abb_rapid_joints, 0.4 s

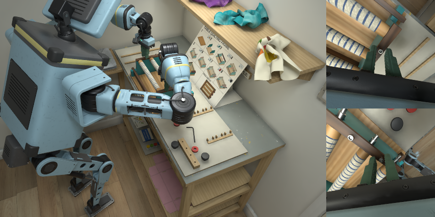R joints 114 56 -76 117 -89 100 117, 456 -264 150, 0 0 -100, -83 -56 0, 18. L joints 126 11 -92 76 -84 90 -114, 557 17 150, 0 0 -100, -1 100 0, 19. Torso joints 368. Base. Camera -256 -940 992, 50 49 -71, 72 -69 3
T_ROB_R: MoveAbsJ [113.9,56.1,-75.5,116.8,-88.5,100.0,116.5], vmax, fine, tool0;
T_ROB_R: g_MoveTo 18.4;
T_ROB_L: MoveAbsJ [126.2,10.8,-92.5,76.3,-83.5,90.1,-114.0], vmax, fine, tool0;
T_ROB_L: g_MoveTo 18.7;
Set_torso [367.9];
Set_base [0.0,0.0,0.0];

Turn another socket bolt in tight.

T_ROB_R: MoveAbsJ [113.8,56.2,-75.2,117.0,-88.7,99.9,65.5], vmax, fine, tool0;
T_ROB_L: MoveAbsJ [128.1,10.5,-95.4,76.1,-81.1,88.3,-64.2], vmax, fine, tool0;
Set_base [0.1,-0.2,0.0];
